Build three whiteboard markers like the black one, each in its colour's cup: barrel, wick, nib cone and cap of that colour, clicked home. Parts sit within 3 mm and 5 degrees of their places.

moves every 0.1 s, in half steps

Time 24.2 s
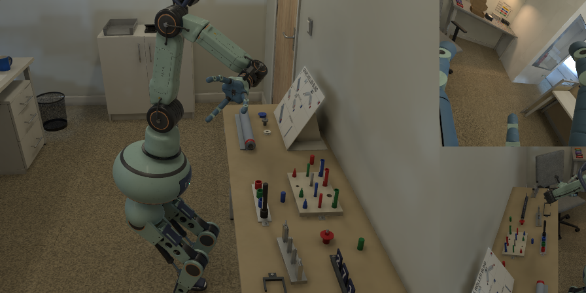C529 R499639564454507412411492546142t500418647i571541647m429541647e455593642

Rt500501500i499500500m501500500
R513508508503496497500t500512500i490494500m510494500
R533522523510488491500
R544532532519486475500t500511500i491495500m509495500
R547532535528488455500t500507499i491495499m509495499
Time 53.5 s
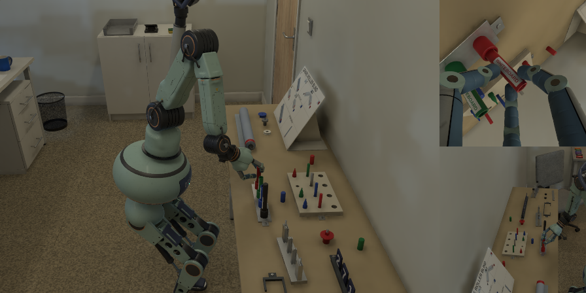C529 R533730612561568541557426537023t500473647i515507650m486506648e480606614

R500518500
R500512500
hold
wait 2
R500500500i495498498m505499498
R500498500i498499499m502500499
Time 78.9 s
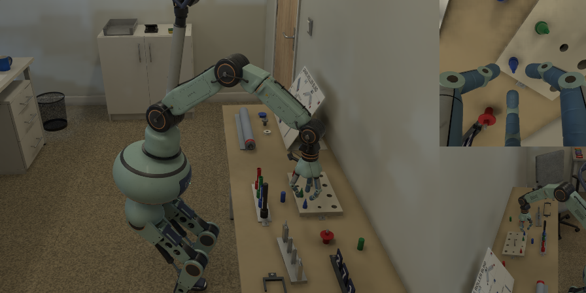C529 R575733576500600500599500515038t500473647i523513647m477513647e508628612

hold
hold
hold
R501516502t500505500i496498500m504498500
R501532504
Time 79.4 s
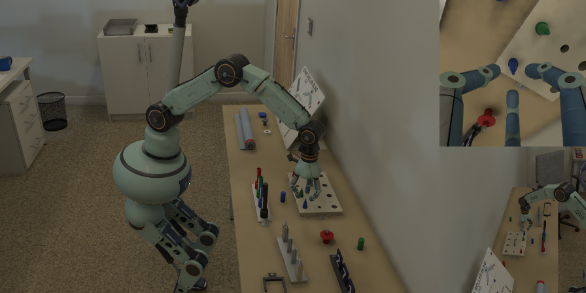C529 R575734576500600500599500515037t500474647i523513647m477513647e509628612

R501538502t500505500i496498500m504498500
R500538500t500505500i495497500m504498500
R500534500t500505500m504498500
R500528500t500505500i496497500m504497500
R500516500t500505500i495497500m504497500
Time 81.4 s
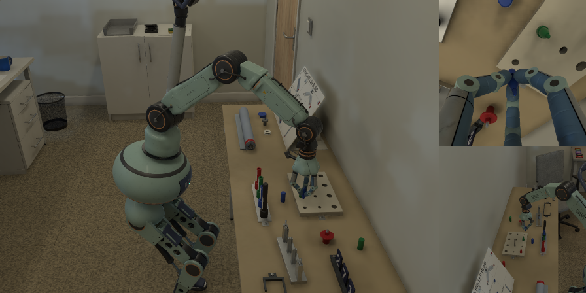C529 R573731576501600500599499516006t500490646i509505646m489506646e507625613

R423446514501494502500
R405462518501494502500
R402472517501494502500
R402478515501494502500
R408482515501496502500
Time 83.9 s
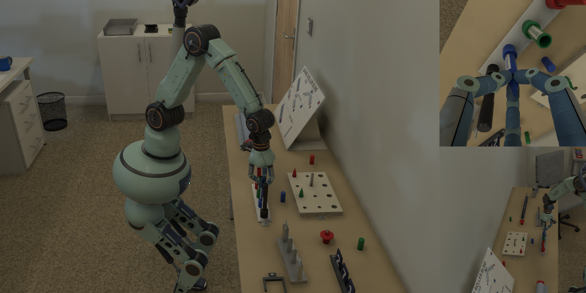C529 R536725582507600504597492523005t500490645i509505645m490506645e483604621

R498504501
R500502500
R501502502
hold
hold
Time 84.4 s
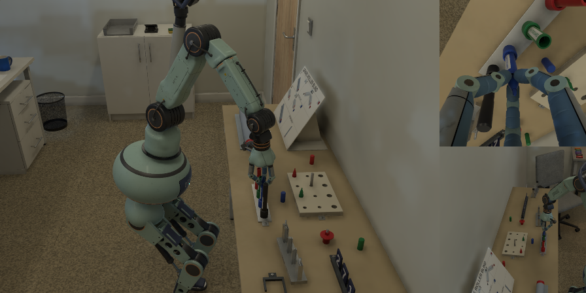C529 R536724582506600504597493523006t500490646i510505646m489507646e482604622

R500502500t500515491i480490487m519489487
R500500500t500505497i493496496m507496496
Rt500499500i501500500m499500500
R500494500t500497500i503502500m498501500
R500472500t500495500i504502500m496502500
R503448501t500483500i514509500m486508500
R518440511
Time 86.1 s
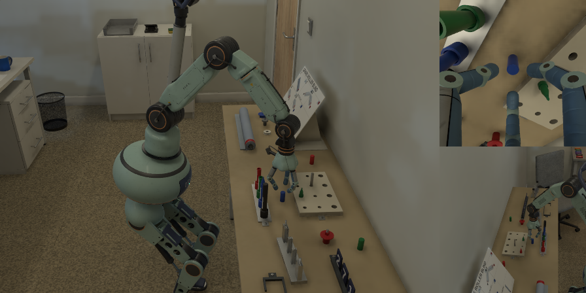C529 R557737592500600500599500515041t500471646i525514646m475514646e499615621

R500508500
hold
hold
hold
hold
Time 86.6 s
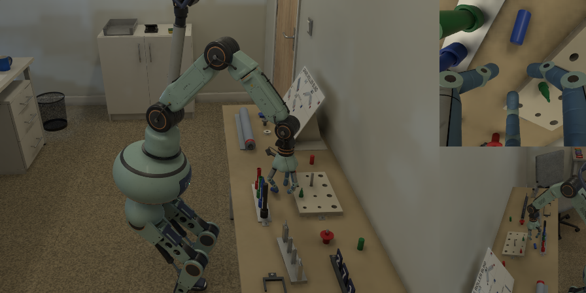C529 R557737592500600500599500515041t500471646i525514646m475514646e499615621

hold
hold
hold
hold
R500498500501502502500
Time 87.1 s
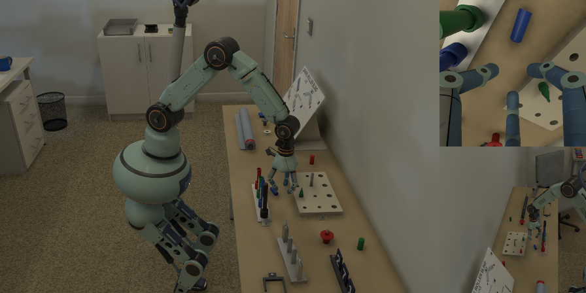C529 R557737592500600500599500515041t500471646i525514646m475514646e499615621

R500492500502516506500
R499486503506530511500
R497484505509544516500
R494488508512554519500
R493492511515558520500
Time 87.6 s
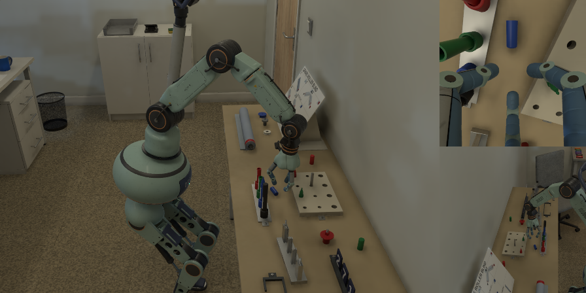C529 R556734594488599510597514479041t500471646i525514646m475514646e501618619

R492496513516558522500
R492500513514558523500
R492502513514558523500
R492504513513560521500
R491506511513560521500
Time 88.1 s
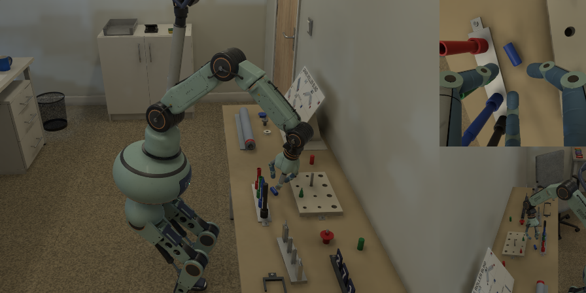C529 R553734598480593532566537434041t500471646i525514646m475514646e505623614

R491510511515558520500
R492514509515556520500
R495518504511544515500
R497518503506528511500
R497512503504514505500
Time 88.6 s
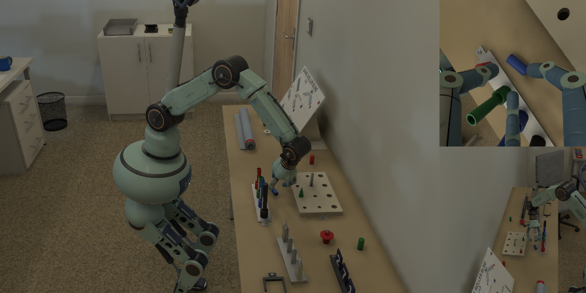C529 R552738601482586548529551419041t500471646i525514646m475514646e507628608

hold
R500502500500500500500
hold
R500500500
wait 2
R497512509
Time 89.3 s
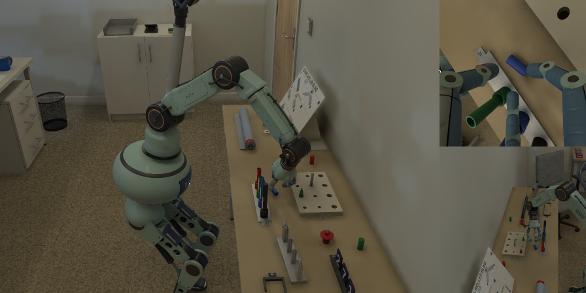C529 R552738601483586548529551419041t500471646i525514646m475514646e507628608

R493526519
R494532521
R495530516
R499528509
R499524503
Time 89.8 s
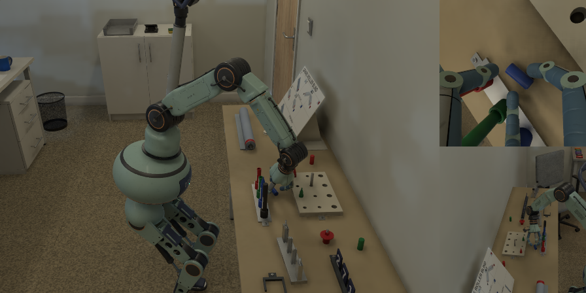C529 R550746605483586548529551419041t500471646i525514646m475514646e509631608

R500514500
hold
R500500500
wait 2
R500502500
R500504500
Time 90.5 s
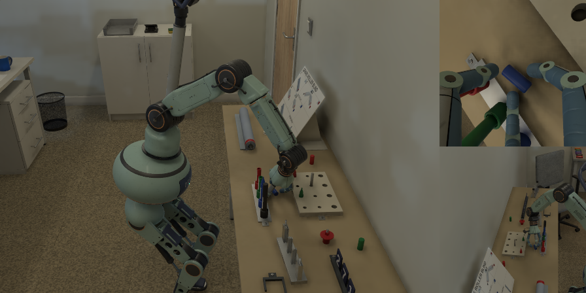C529 R550748605483586548529551419041t500471646i525514646m475514646e510632608

R500504500
R500504500
hold
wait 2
Ri496498501m504498501
hold
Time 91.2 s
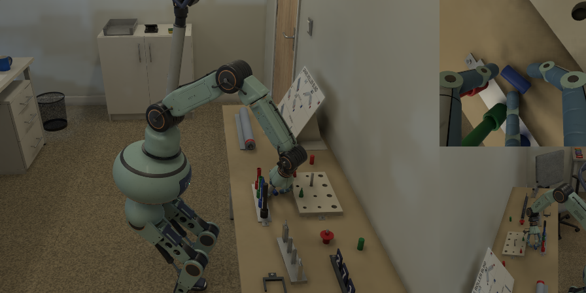C529 R550748605483586548529551419041t500471646i525514646m475514646e510632608

Ri496498501m504498501
Ri496498501m504498501
Ri496498501m504498501
Ri496497501m504497501
Ri496497501m504497501
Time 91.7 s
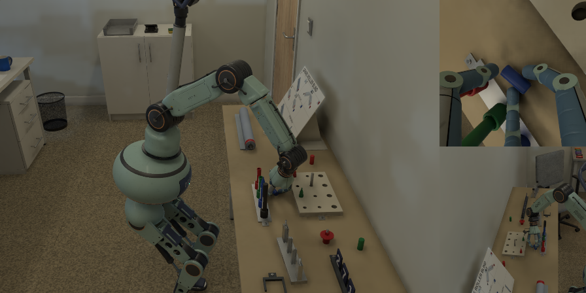C529 R550748605483586548529551419032t500471646i519511648m481511648e510632608

Ri496497500m504497500
Ri495497499m505497499
Ri494497499m506497499
Ri494498499m507498499
Rm506499499
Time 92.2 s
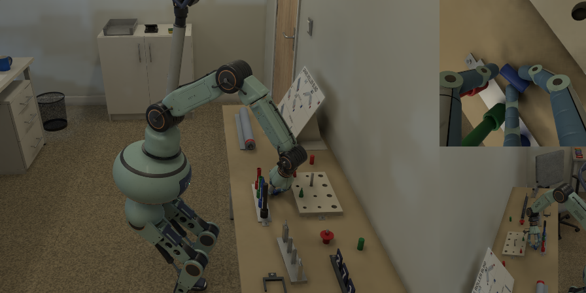C529 R550748605483586548529551419026t500472646i516508649m485508649e510632608

R500498500
R500486500
R500474500
R500464500
R500462500
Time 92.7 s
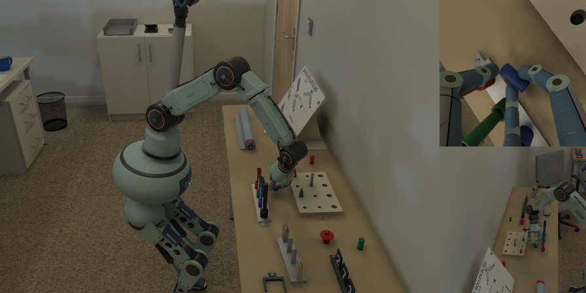C529 R550742605483586548529551419026t500472646i516508649m485508649e508629609

R500464500
R498472501
R500484500
R500494500
hold
hold
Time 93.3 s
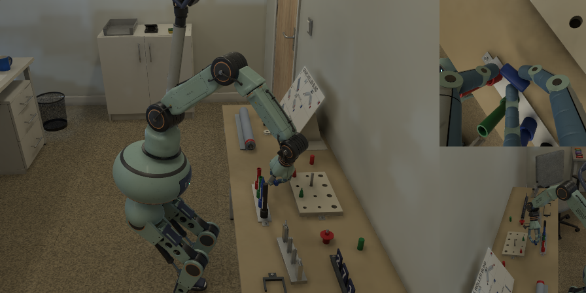C529 R550737605483586548529551419026t500472646i516508649m485508649e506626610

R500480500490506503500
R501458502480512504500
R501452504465518507500
R499456504453524511500
R498460501447528513500
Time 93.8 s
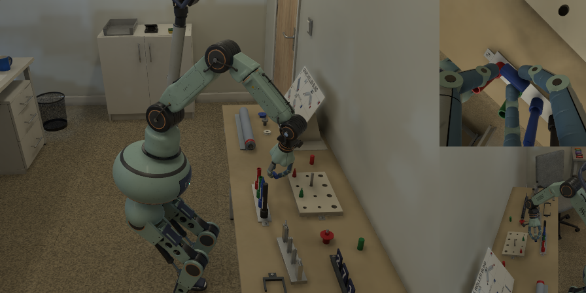C529 R550728605483595528514530406026t500472646i516508649m485508649e499616619

R496462495447530513500
R493464490447530513500
R489470485447530513500
R488474481445530513500
R487478479447528513500
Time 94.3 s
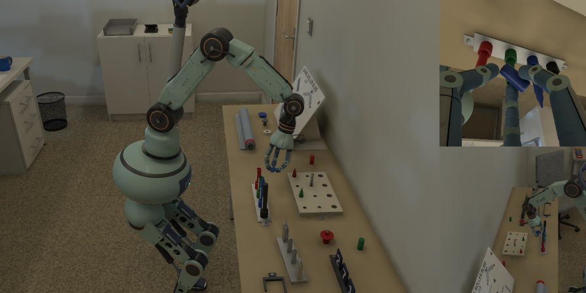C529 R547719600473595485487481403026t500472646i516508649m485508649e495610630

R486480477447528513500
R486482475447530513500
R485484473445530511500
R483486474445528511500
R483486474445528513500
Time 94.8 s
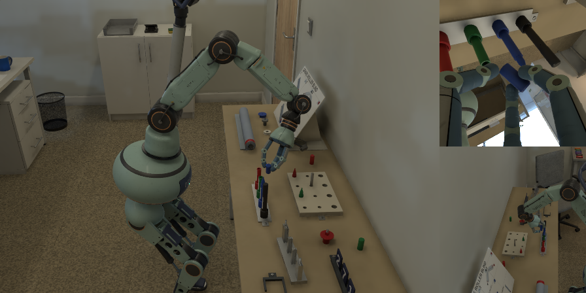C529 R543713592455574451468435431026t500472646i516508649m485508649e502614634

R484488471449528512500
R484488469459522509500
R482490470473516507500
R488494483487508504500
R496498493
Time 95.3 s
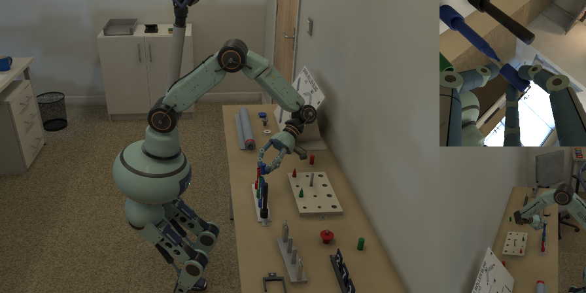C529 R538710585440553440464415462026t500472646i516508649m485508649e509621633

hold
hold
hold
R502514499
R503526497
R501520497
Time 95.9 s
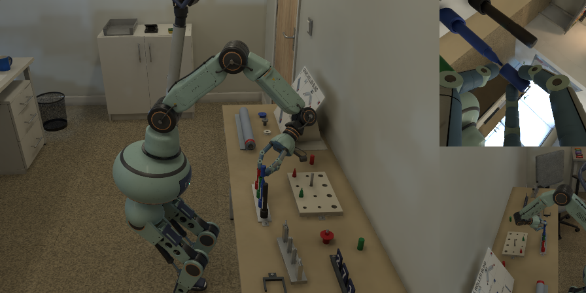C529 R539713584440552439465415462026t500472646i516508649m485508649e511623632

R499508498
R500512500
R500522500
R500526500
R500524500
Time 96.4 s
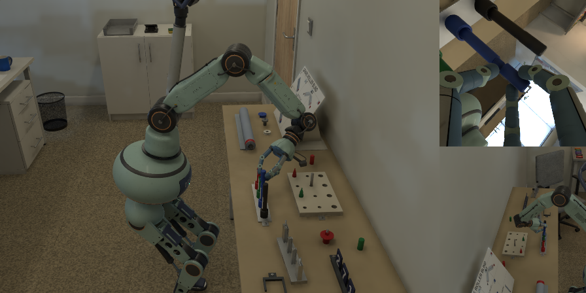C529 R539717584440552439465415462026t500472646i516508649m485508649e513625632

R500516500
R500510500
R500506500
hold
hold
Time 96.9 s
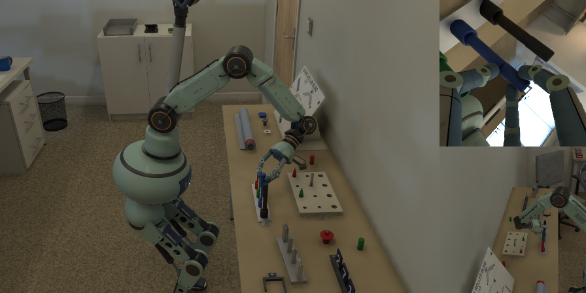C529 R539720584440552439464415462026t500472646i516508649m485508649e514627631

Ri496499499m504500499
R500494500i499500500m501500500
R500472500t500499500i501501500m499501500
R500448500t500496500i503502500m497502500
R498434501505496496500t500494500i504503499m496503499
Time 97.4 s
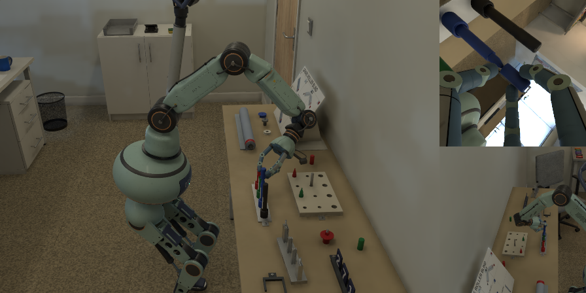C529 R539712584441553439464415461030t500469646i518509649m483509649e511624632

R498434501513492494500i511507498m488508498
R497452499527484487500t500499500i508506498m491506498
R496476495540474481500t500504500i505504498m494504498
R492494494545470477500t500506500m499501499
R491502492549470476500
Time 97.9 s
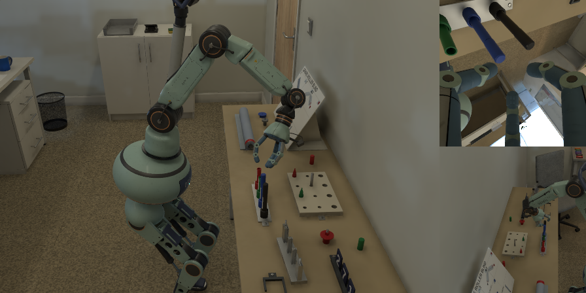C529 R538705584463579451464439429042t500470646i525514647m474514647e494608632

R493506490549468476500t500502500
R493508490549468476500
R493508492549468476500
R493510492549468476500i499500500
R495510491543472478500
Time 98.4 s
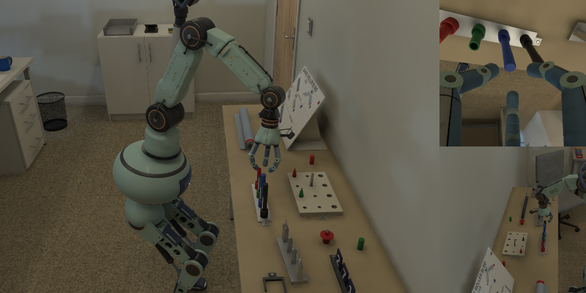C529 R537708582493599486480485403041t500472646i525514647m475514647e479600630

R495512491536476482500
R498510494522484489500
hold
R501502502
hold
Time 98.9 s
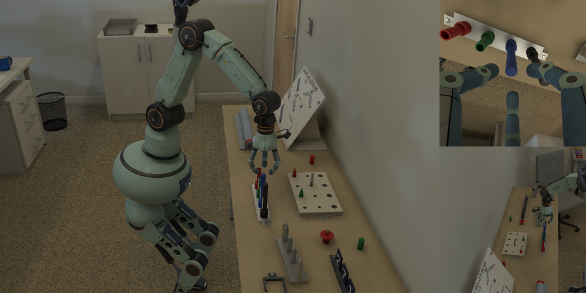C529 R537710582500600499489499401041t500472646i524514647m475514647e478601627

hold
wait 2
R499518503t500504500i496497500m505497500
R499534503
R501536502t500504500i496497500m505497500
R500530500t500504500i495497500m505497500
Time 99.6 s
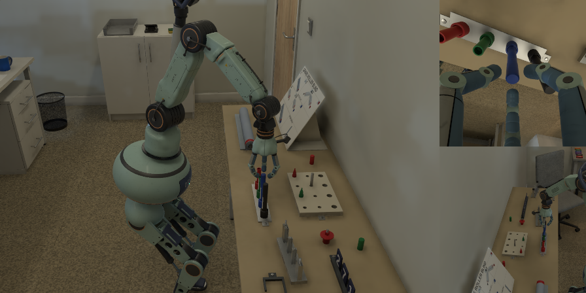C529 R537715582500600499489499401032t500475646i521512647m479512647e480602625

R498518501t500504500i495498500m505497500
Rt500504500i495498500m505497500
R500500500t500504501i495497500m505497500
Rt500504501i495497500m505497500
Rt500505500i495497500m505497500
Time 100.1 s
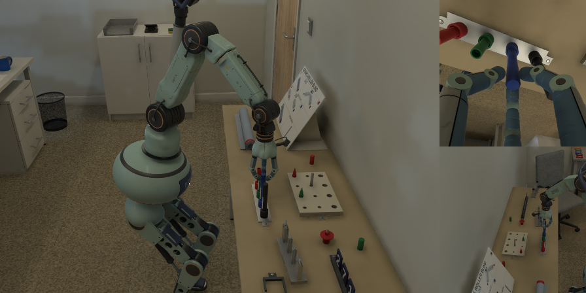C529 R536718582500600499489499401019t500481647i515508647m485508647e481602624

Rt500506500i495497500
Rt500506499i499500499m501500499
Rt500512494i484491490m516491490
Rt500522486i471483477m530483477
Rt500529479i463478466m538478465
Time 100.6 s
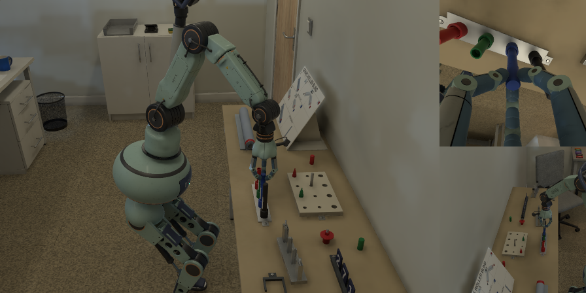C529 R537718582500600499489499401012t500486646i513507646m487507647e481602625

Rt500528481m538479466
R500504500t500527482i464480468
R500508500
R500512500t500526482
R500516500
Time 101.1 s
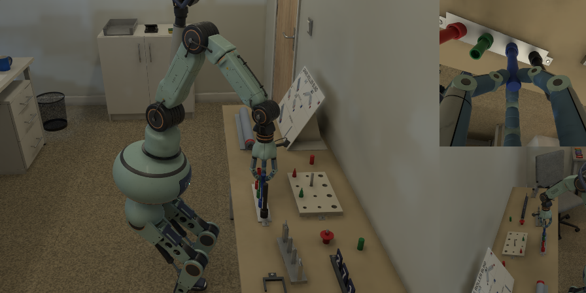C529 R537718582500600499489499401011t500487645i512507646m487506646e481603624

R500522500m537481468
R500526500
R500524500503500501500
R498522501
R498512501
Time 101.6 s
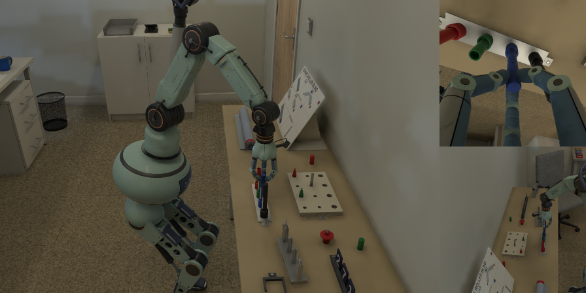C529 R537719582500600499489499401011t500488645i512507646m487506646e482603624

R500504500
R500502500
hold
hold
hold
Rt500514492i480488487m521488487
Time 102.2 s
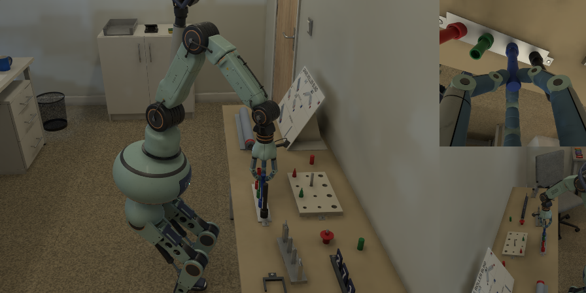C529 R536719582500600500489500401011t500487645i512507646m487506646e481603624

R500502500t500501500i499500500m501500500
R500500500t500498500i502501500m498501500
R500496500t500497500i503502500m497502500
R500478500t500489500i509505500m491506500
R500456500t500487501i510506500m490507500
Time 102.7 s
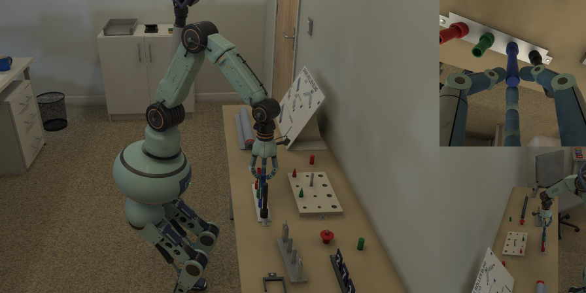C529 R537715582500600500489500401025t500479646i518510646m482510647e480602625

R500446500t500491501i508505500m492505500
R500450500i504502500m497502500
R500470500i501501500
hold
hold
hold
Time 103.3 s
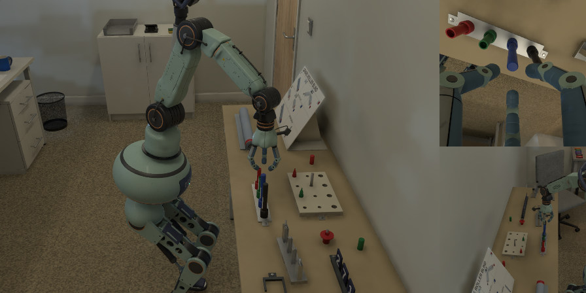C529 R536706582500600500489500401038t500473646i524513646m477513647e476600628

B501499500
B502495500
B504490500
B507485500
B510481500
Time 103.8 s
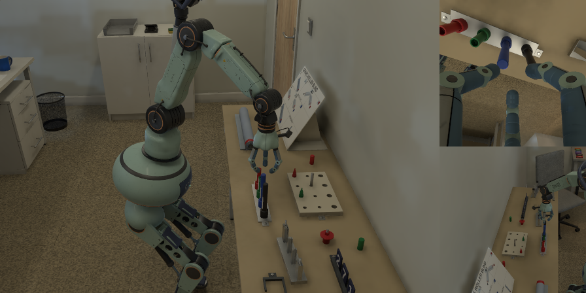C529 R537707577500600500489500401038t500473646i524514646m477513647e477600623

B512477500
B513473499
B514469499
B516466500
B517466500
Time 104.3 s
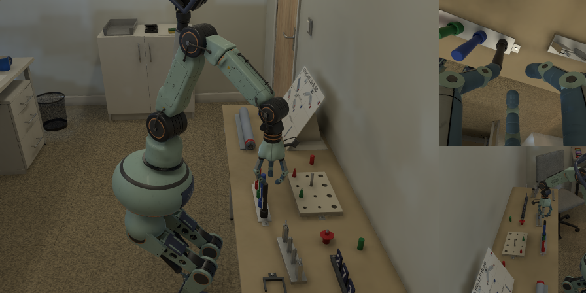C529 R541707559500600500489500401038t500473646i524514646m477513647e481600606

B518464500
B517464500
B517464499
B517465499
R501500502 B516467500
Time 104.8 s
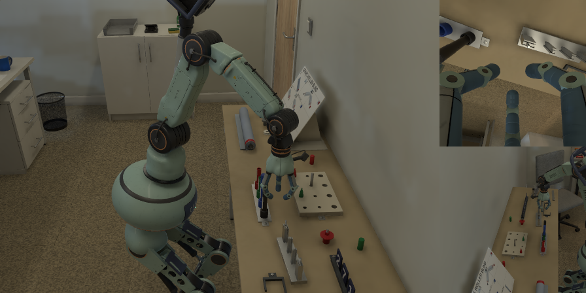C529 R545707537500600500489500401038t500473646i524514646m477513647e485600585

B515469500
B513472500
B512476500
B510480500
B508484499
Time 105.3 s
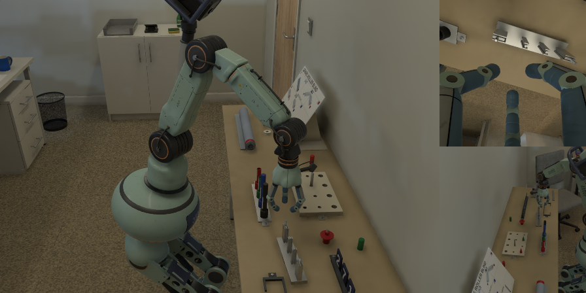C529 R549707522500600500489500401038t500473646i524514646m477513647e488600569

B505489500
B502494500
hold
hold
hold
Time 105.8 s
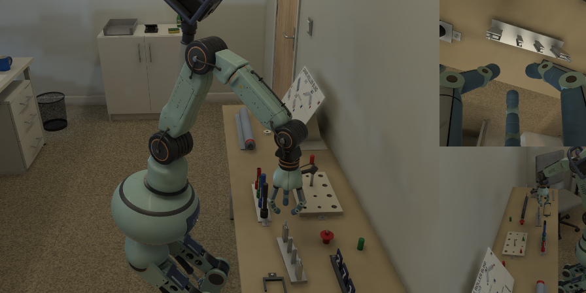C529 R549707520500600500488500401038t500473646i524514646m477513647e489600566

hold
hold
E500507
E501528
E503554
E504571
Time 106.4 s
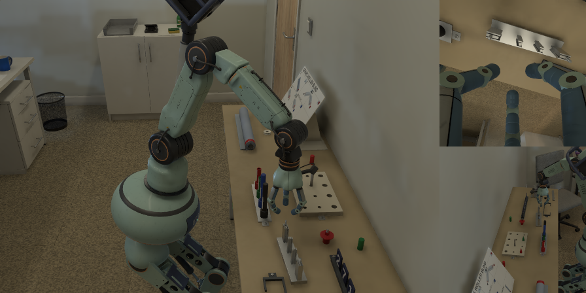C529 R549707520500600500488500401038t500473646i524514646m477513647e489600566

E504566
E502543
hold
hold
hold
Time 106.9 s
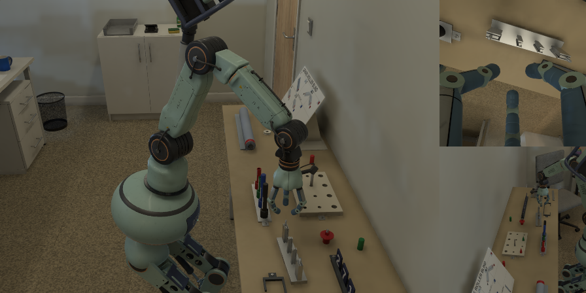C529 R549707520500600500488500401038t500473646i524514646m477513647e489600566

hold
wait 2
R508508527
R519518555
R528526577
R532530591
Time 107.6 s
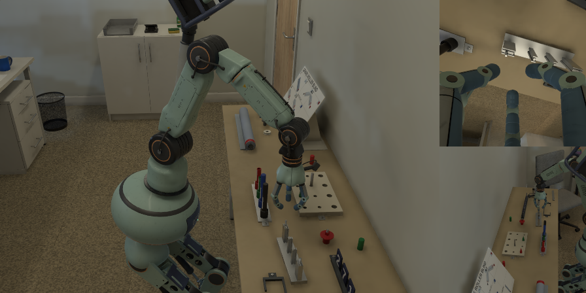C529 R553711533500600499488499401038t500473646i524514646m477513647e490600568

R534532596
R534534596
R534532596
R534532596
R532532597
